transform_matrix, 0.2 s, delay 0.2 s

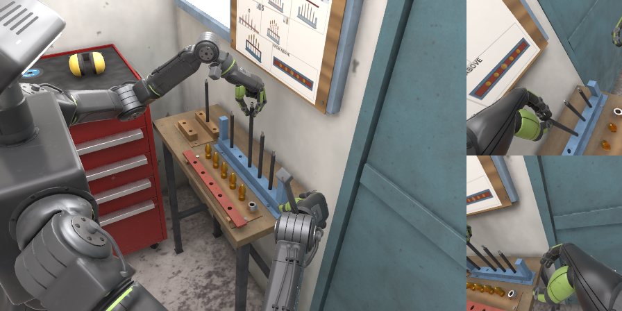R 522 -130 184, 8 77 -64, 99 -10 1, 46, tips 15 16 124, 24 77 125, 6 77 125, -10 40 66, -21 39 59. L 594 183 248, 8 -4 -100, -88 48 -9, 3, tips 15 -37 124, 24 -54 125, 6 -56 125, -10 -41 58, -21 -38 54. Base. Camera 78 -614 818, 39 69 -61, 87 -49 1
right matrix: 0.060 0.995 0.081 0.522 0.636 -0.101 0.765 -0.130 0.769 0.005 -0.639 0.184; gripper: 0.046; thumb: 0.015 0.016 0.124; index: 0.024 0.077 0.125; middle: 0.006 0.077 0.125; ring: -0.010 0.040 0.066; little: -0.021 0.039 0.059
left matrix: -0.477 -0.875 0.080 0.594 -0.879 0.475 -0.038 0.183 -0.005 -0.089 -0.996 0.248; gripper: 0.003; thumb: 0.015 -0.037 0.124; index: 0.024 -0.054 0.125; middle: 0.006 -0.056 0.125; ring: -0.010 -0.041 0.058; little: -0.021 -0.038 0.054
base: 0.000 0.000 0.000

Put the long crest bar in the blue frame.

left matrix: -0.477 -0.875 0.081 0.594 -0.879 0.475 -0.037 0.183 -0.005 -0.089 -0.996 0.244; gripper: 0.000; thumb: 0.015 -0.044 0.122; index: 0.023 -0.051 0.124; middle: 0.006 -0.054 0.124; little: -0.020 -0.038 0.054
